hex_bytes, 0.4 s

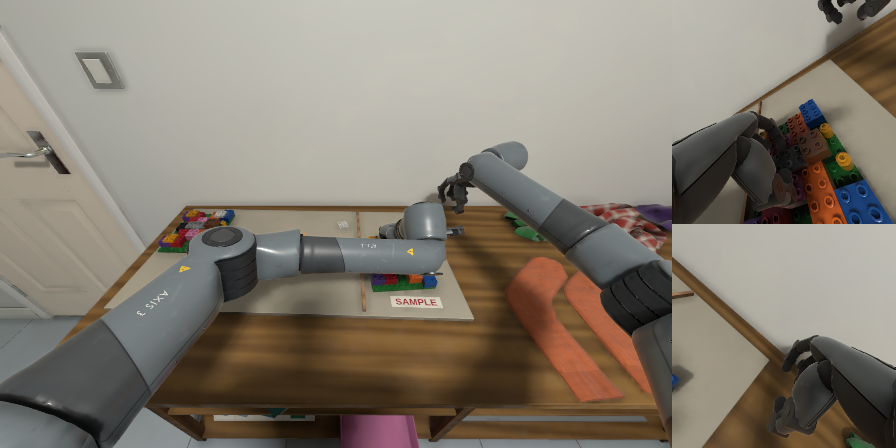R 354 404 616, 0 100 0, -8 0 100, 22, tips 17 20 108, 26 73 109, 6 44 75, -13 40 66. L 162 465 463, 2 100 1, 24 0 -97, 14, tips 17 -25 107, 26 -67 109, 6 -45 64, -14 -43 57. Base. Head 3 38. Camera 505, 0 61 79, 100 0 0

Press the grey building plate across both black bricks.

800800800800800800C658008008008008008008008008008008008008017F57BC800800800D427E589A83280D74C83F800800800800800800800800800800800
